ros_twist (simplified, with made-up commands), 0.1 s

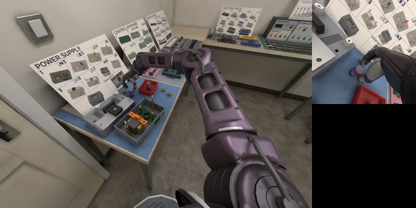R 654 -192 65, 0 0 -100, 80 60 0, 39, tips 12 14 104, 20 65 105, 5 65 106, -8 34 55, -18 33 50. Base. Head -31 46. Camera 121 -43 483, 60 -36 -72, -51 -86 0

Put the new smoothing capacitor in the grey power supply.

twist: {linear: {x: 0.004, y: 0.003, z: -0.053}, angular: {x: 0.00, y: 0.00, z: 0.00}}
gripper: {position: 0.039}
thumb: {thumb_x: 0.000, thumb_y: 0.000, thumb_z: 0.000}
index: {index_x: 0.000, index_y: 0.000, index_z: 0.000}
middle: {middle_x: 0.000, middle_y: 0.000, middle_z: 0.000}
ring: {ring_x: 0.000, ring_y: 0.000, ring_z: 0.000}
little: {little_x: 0.000, little_y: 0.000, little_z: 0.000}
cmd_vel: {linear: {x: 0.000, y: 0.000}, angular: {z: 0.00}}
head: {pan: 0.00, tilt: 0.00}
